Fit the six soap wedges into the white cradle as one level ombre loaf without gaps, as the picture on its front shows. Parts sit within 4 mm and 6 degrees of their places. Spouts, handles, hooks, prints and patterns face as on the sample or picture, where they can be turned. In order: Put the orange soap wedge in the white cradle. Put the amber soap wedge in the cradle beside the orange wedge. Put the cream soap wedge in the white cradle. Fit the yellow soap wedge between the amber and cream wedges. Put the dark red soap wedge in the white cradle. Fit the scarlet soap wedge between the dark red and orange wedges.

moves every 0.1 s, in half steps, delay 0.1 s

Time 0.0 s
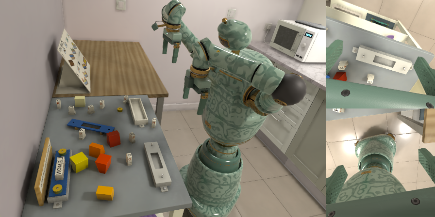C532 R518597521500600500464500593110e517562589 L541614440500600500537500407110e599567397

hold
B501500499
B503501498
R500500500 L500500500 B506502496
L500500500 B509504494
B512505492
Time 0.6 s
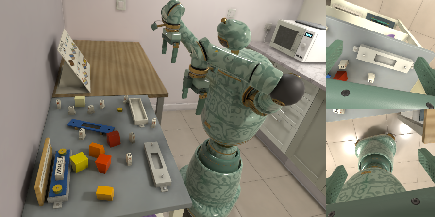C532 R516597520500600500465500594110e516562589 L539614439500600500536500407110e595567395

B515506491
B518506489
B520507488
B522508486
B523509485
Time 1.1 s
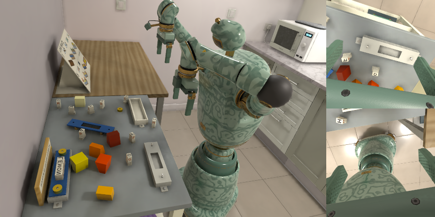C532 R509597518501600500469500595110e512562587 L529614437500600500533500405110e586567391

B525509484
B526509484
B526510484
B527510483
B527510483
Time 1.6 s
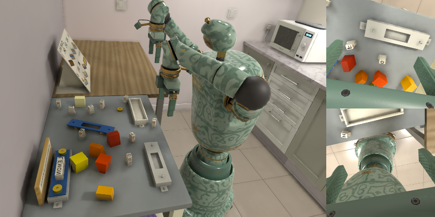C532 R497597515500600500475500597110e504562583 L511614432500600500526500404110e563567383

B526509484
B524509485
B523508485
B521508486
B519507488
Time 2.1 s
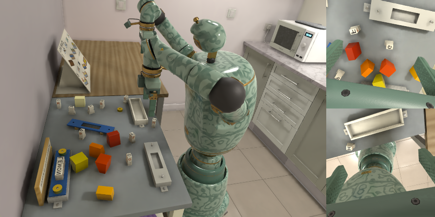C532 R488597513500600500480500598110e498562581 L497614430500600500521500402110e548567378

B517506489
B515505491
R502498502 B512505493
B509504495
B506502496
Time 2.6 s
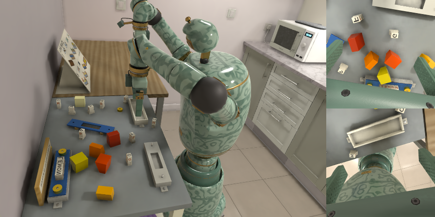C532 R480597512501600500483500599110e493562580 L487614429500600500518500402110e535567375

hold
hold
hold
hold
hold
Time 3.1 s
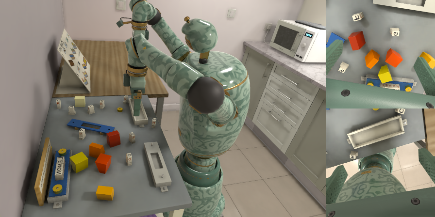C532 R480597513500600500484500599110e493562580 L487614429500600500517500402110e534567375

hold
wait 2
R500502500 L500504500
R498516500e488522500 L498518500e503502504
R498534500500500498500e480542499 L494536497e505510505
R496548501e476554499 L487556496501500496500e492532503
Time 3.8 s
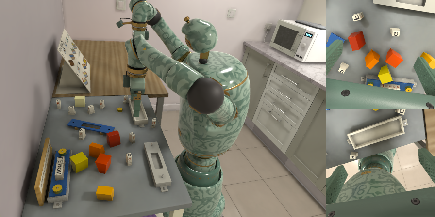C532 R480598512500600500484500599110e492563580 L486616429500600500517500402110e534567375

R498546500e478554501 L483562496501500494500e478548499
R504536499e482548498 L486554498501500494500e475550497
R508518501500500502500e490530499 L492530499e486532498
hold
hold
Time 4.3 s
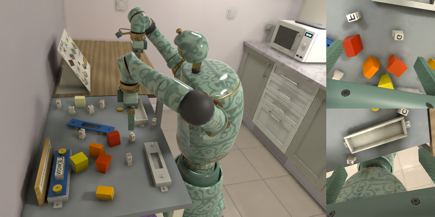C532 R479608512501600500484500599110e487576580 L483630428504600501517501402110e530577375

hold
R500502500
L500502500
R499504492500500500490 L501504492500502500489
R495512476500504500500 L497508480500504500500e496524482
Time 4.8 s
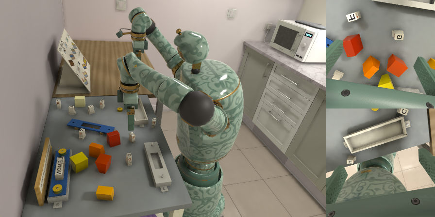C532 R480608513501600500484500599110e487576580 L483630428504600501517501402110e530577375

R486522455500514498482 L491514463500516500480e494540473
R479534436501532492500 L485518448500534500500
R475546417498552488491 L483524432498556502489
R472554399496570484500 L479530418498574502500
R469558387494582483490 L478534408498586502489
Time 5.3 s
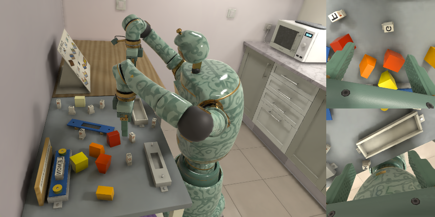C532 R475617497507600499512500599081e477581564 L480634415503600500486500401077e531590366

R466560381492588483500 L477536402500590502500
R464560380488590483495 L477536402500592502500
R464560378484592486500 L477536404500594502500
R462560378482590488500 L475536406500592502500
R460560378481590490500 L476538408500590502500
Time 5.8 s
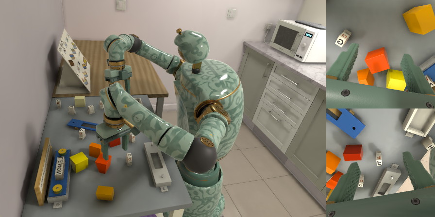C532 R467631469515597484575500566066e469594547 L474643392502600499422501437066e535604359

R458560379479590495500e489572435 L479540418500582502500
R456558383478588499500 L485540435500566502500
R457556393480578501500 L490538455500546502500
R464550408482564502500 L492536473498526502500
R472544429488544504500 L494526487498512502500
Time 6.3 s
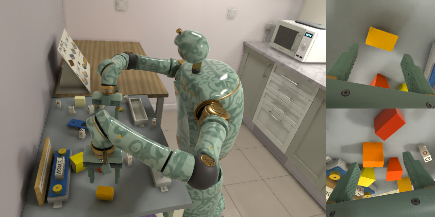C532 R455649435496592461599499489066e468612525 L469655372500600500400500500066e538616356

R482536454492524503500
R489524475496510503500 L500500502
R495510491
hold
hold
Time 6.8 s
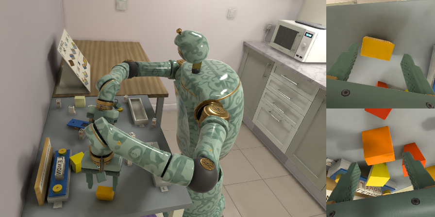C532 R451656426489590458596500473066e470616519 L469657371500600500400500503066e538617356

hold
hold
hold
R502496502 L502498502
hold
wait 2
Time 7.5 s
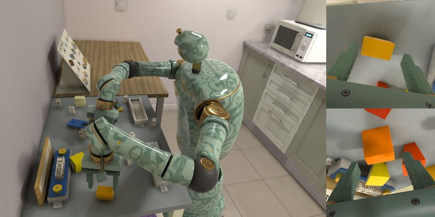C532 R451655427488590458596500473066e470616519 L469657371500600500400500503066e538617356

R500510498
R499524494500502500500
R496538486
R496544482500502500500
R496534486
R499518492498502502479
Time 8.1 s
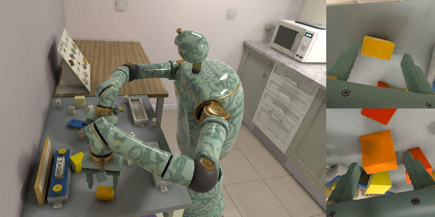C532 R450664424488590459596500472066e471621516 L469657371500600500400500503066e538617356

R500506498
R502502500500500500500
R500502500
R500500500 L500498500
R500486502
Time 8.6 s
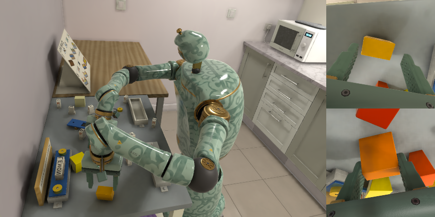C532 R450665423487590458596500471049e471621516 L469657371500600500400500503066e538617356

R500466502
R500438502
R503418504
R510420515500498500500
R516434530500496500500
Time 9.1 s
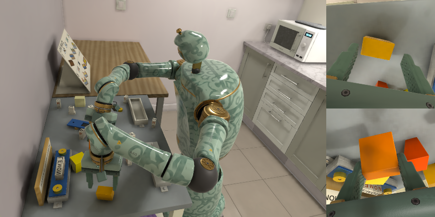C532 R450654423487590458596500471049e472614516 L469657371500600500400500503066e538617356

R527456553500490500500
R538472574500482500500
R549488594500476498500e471510599
R555498608502474498500
R558504615502474498500
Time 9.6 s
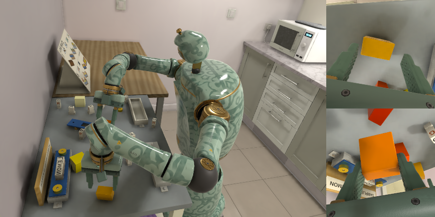C532 R458643438492590456599501483049e467610532 L469657371500600500400500503066e538617356

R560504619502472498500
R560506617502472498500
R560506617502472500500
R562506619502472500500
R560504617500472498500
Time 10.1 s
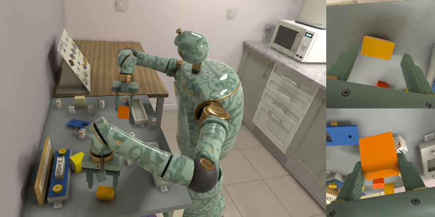C532 R473644469502590456600501507049e465614562 L469657371500600500400500503066e538617356

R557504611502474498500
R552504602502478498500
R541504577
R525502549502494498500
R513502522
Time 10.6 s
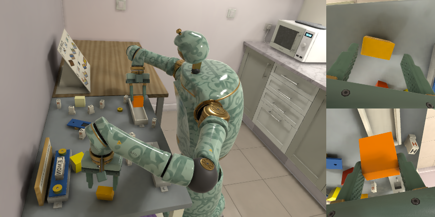C532 R487645497511590457597501526049e475617589 L469657371500600500400500503066e538617356

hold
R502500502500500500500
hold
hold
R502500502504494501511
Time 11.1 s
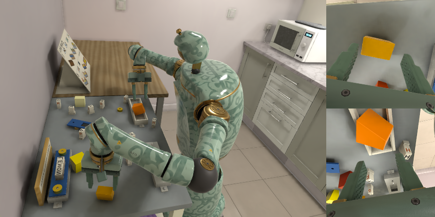C532 R488646498512590458596500527045e475617590 L469657371500600500400500503066e538617356

R504500501508484503500
R506502503515470506500
R509504507521458509500
R509506509528446514500
R509506509531436520500
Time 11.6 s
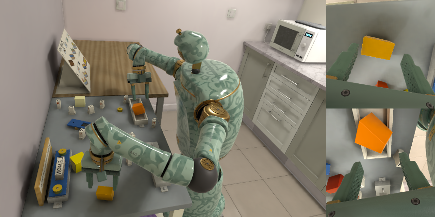C532 R489646500516595473587500550056e472611582 L469657371500600500400500503066e538617356

R507504509529432524500
R505502509526432525500
R505502507524432527500
R504502503520432530500
R502502502514438528500
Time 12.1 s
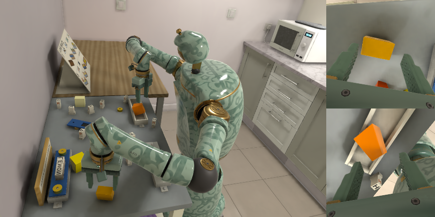C532 R490648502500600503542497591056e471595567 L469657371500600500400500503066e538617356

R500502502507448525500
R500500502504464518500
R502498500503478510500
R502498498501490504500
R500500500
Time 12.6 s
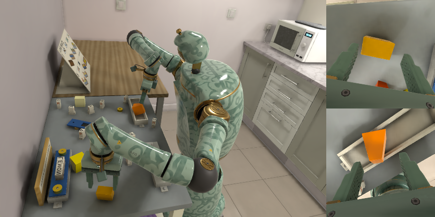C532 R490648502482598506508496600056e472590564 L469657371500600500400500503066e538617356

R500500502500500500500
hold
R502500500
R498510498500504502500
R494524499501510504500
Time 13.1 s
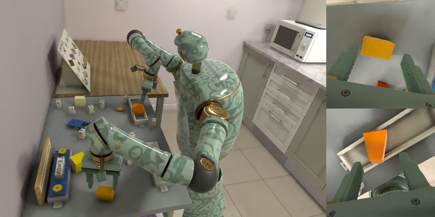C532 R490648502481598506507496600056e472590564 L469657371500600500400500503066e538617356

R492540497501518508500
R492548497501522510500
R494546499501516508500
R496538501501508504500
R500526502
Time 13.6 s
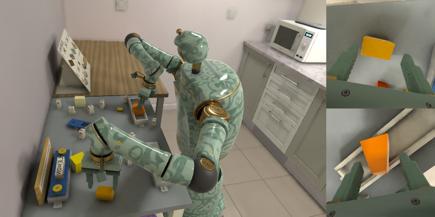C532 R488658501476597510521495598056e470594559 L469657371500600500400500503066e538617356

R502516502
R502508500
hold
hold
R500498500498500500496
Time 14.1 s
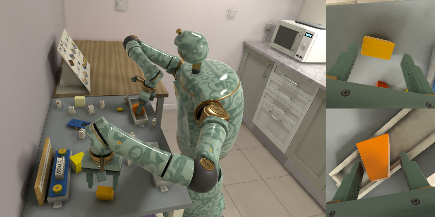C532 R488662501476597510522495597056e469596558 L469657371500600500400500503066e538617356

hold
R500498502500500500496
hold
R502500500500500500496
R502500500
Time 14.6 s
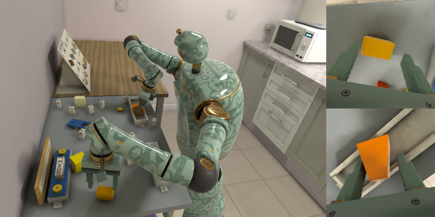C532 R488662501476597510522496597048e469596558 L469657371500600500400500503066e538617356

R502500500500500500496
hold
R500498500500500500496
hold
R500498502500500500496
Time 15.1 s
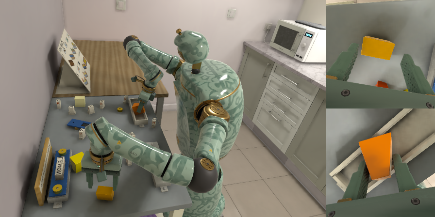C532 R488662501476597509522496597036e469596558 L469657371500600500400500503066e538617356

R502500502
R502500500500500502496
hold
R502498500
R500488500
